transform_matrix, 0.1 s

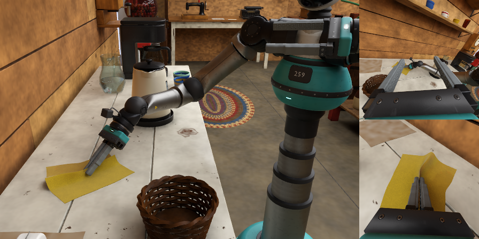R 592 -353 15, 80 0 -61, 0 -100 1, 2. L 356 45 402, 32 -95 -7, -87 -32 37, 80. Camera 984 353 507, -68 -62 -40, -68 74 0
right matrix: 0.606 0.002 0.795 0.592 0.007 -1.000 -0.003 -0.353 0.795 0.008 -0.606 0.015; gripper: 0.002
left matrix: 0.370 -0.873 0.318 0.356 0.056 -0.320 -0.946 0.045 0.927 0.367 -0.070 0.402; gripper: 0.080

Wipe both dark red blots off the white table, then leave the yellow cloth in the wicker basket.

right matrix: 0.611 0.006 0.792 0.591 0.008 -1.000 0.002 -0.351 0.792 0.005 -0.611 0.011; gripper: 0.006
left matrix: 0.370 -0.873 0.317 0.356 0.056 -0.320 -0.946 0.045 0.927 0.368 -0.070 0.402
